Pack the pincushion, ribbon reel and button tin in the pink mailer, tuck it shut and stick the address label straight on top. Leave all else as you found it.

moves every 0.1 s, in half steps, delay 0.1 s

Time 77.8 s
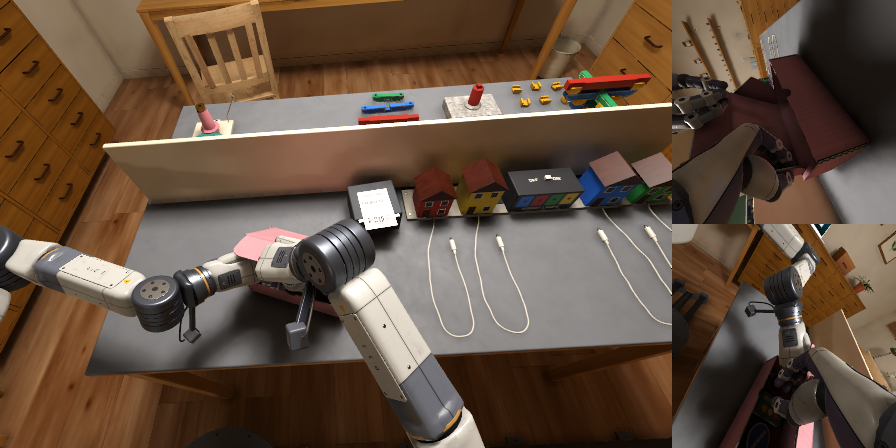C556 R470631303505599514406500534012t515534624i524561625m507561625r490540566l479539560e528617227 L448648331510548587401502511000t514463623i523452623m506449624r489457556l478459551e341617315

hold
Rm499500500
Lt505487496i497509495m500501499
Lt500499500i500501500m500501500
Lt500502500i500498500m500498500
Rm499500499 Lt500503499i501496500m500496500
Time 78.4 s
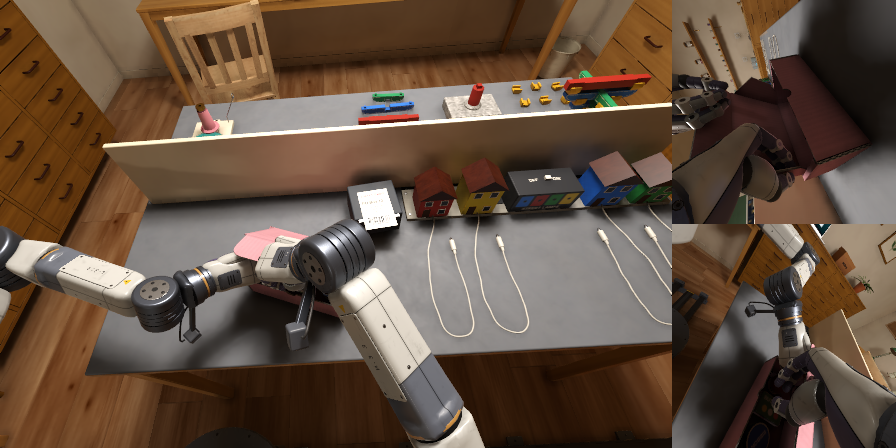C556 R470631303505599514406500534012t515533624i524561625m506561626r490540566l479539560e528617227 L448648330510548587401502511000t513465624i524452623m506448624r489457556l478459551e341617315

Rr500499500 Lt501503499i500496500m500495500
hold
Li500498500
Lt501499500
Rr500500499 L495502495498498502500
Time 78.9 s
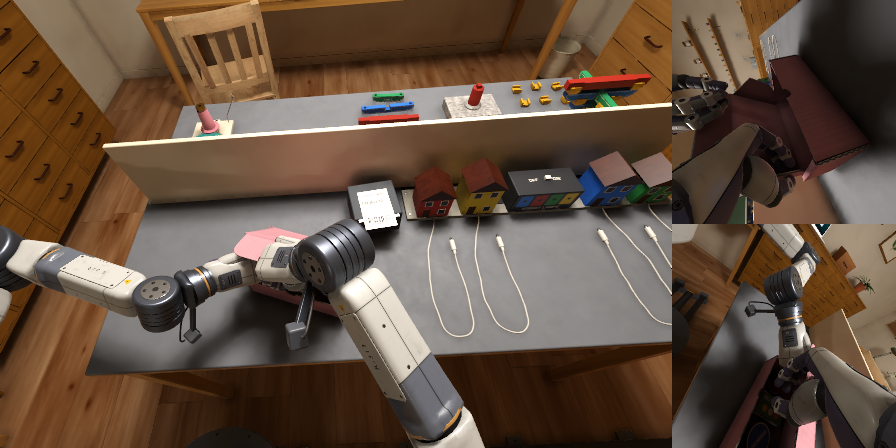C556 R470632303505599513406500534012t515533624i524561625m506560625r490540567l479539560e528617227 L449649331510548587401502510009t513470623i524448623m506444624r489457556l478459551e341617315

Rm500501501 L485504482495498503500t501498500
L477504472
L475502466i500497501m500497500r500501502l500501501
L471496465496504499500t501499501i500495502m500497501r501503503l501503503
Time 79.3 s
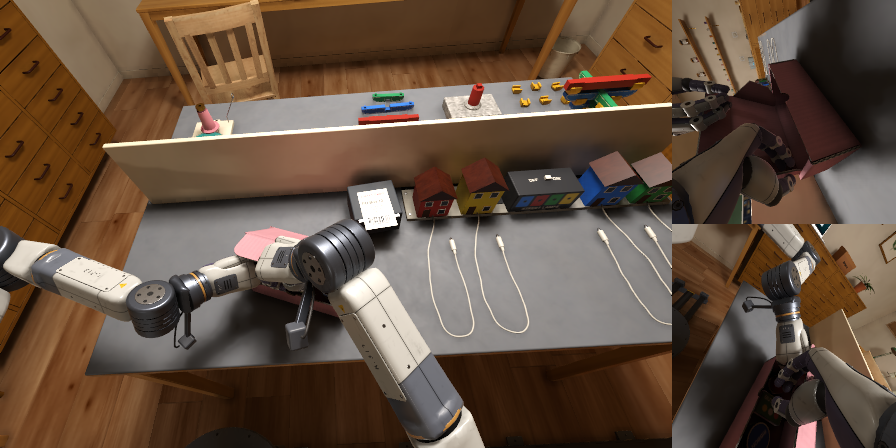C556 R470632303505599513406500534012t515533624i524561625m506561625r490540566l479539560e528617227 L446649327509550586400500510008t514468623i524447623m506443624r489457556l478459551e340617315

Re500502500 L462488467490512498500i500494502m500497501r500502506l501502505e448486495
Rr500501500 L453476481485516495500r500500504l500500504e421476488
Re502500500 L451460501477516493500m500499500r500500503l501500503
L457446527471512493500i500499500r500501503l501501502
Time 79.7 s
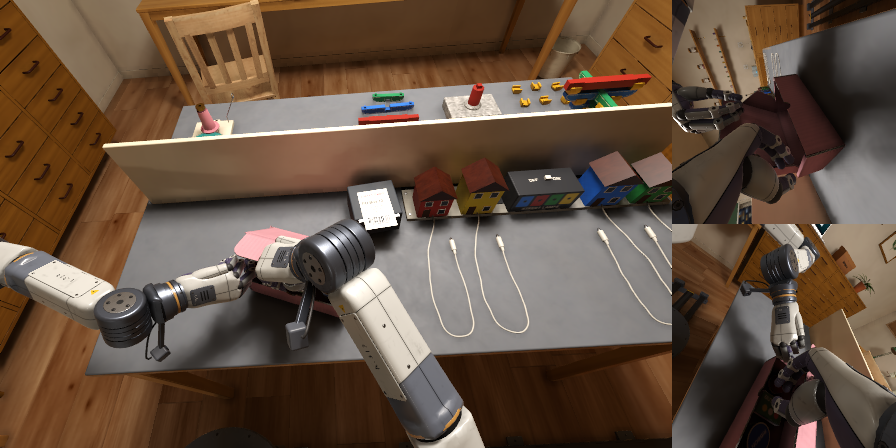C556 R470632303505599513406500535012t515533624i524561625m506561626r490540566l479539560e527617227 L438647321516555582401503517012t515467624i524441625m506440625r490460561l478461556e330615314

L465432556465508492500i500499500r500501503l501501502
L480436571462502494500l500500502
L503440577464498494500r500500502
L533456571464498496500r500499502
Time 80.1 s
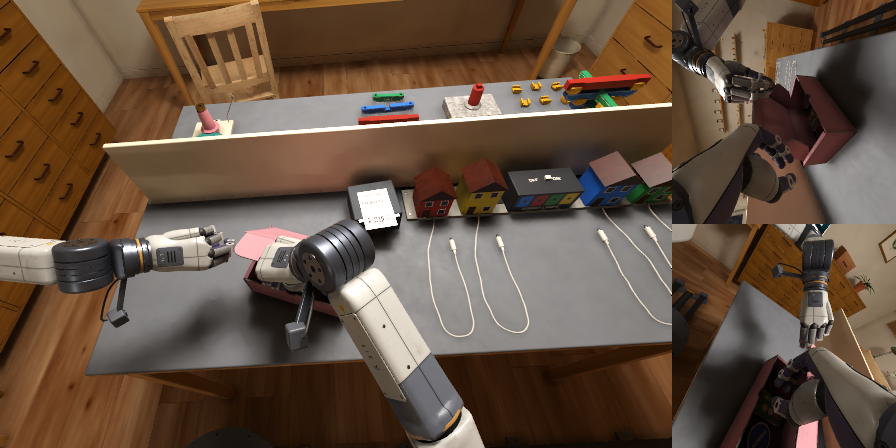C556 R470632303505599513406500535012t515533624i524561625m506561626r490541566l479539560e528617227 L431635330523571566403512521013t515467624i524440625m506440625r490460564l479462558e315605309

L562472563465496500500l500500501
Rr500499500 L581488551468496505500
Rm500499500 L596504538469498510500
L605516525473500510500
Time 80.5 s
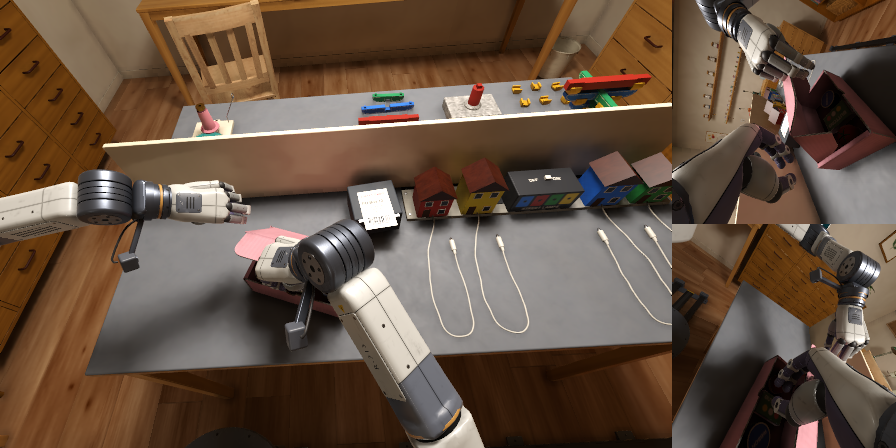C556 R470632303505599513406500535012t515533624i524561625m506561626r490540566l479539560e528617227 L442629342521586547402516515013t515467624i524440625m506440625r490460566l478461559e329601312

L608528514475502513500
L602536504476504515500
L591542498478506518500
Rm500501499 L571542493478506516500
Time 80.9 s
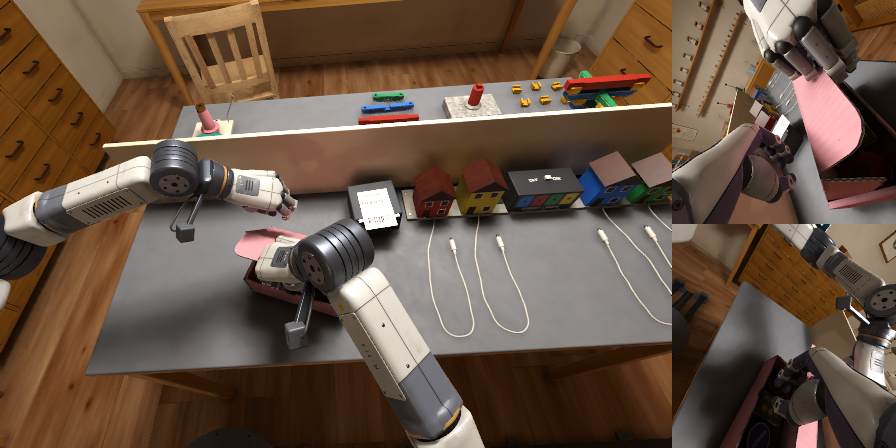C556 R470632303505599513406500535012t515533624i524561625m506560626r490540566l479539560e528617227 L466635344511596527401508514013t515467624i524440625m506440625r490460566l478461560e365605311

Rr500500499 L543538489480504514500
L517532489485502511500
L502526490492502507500
L497520493
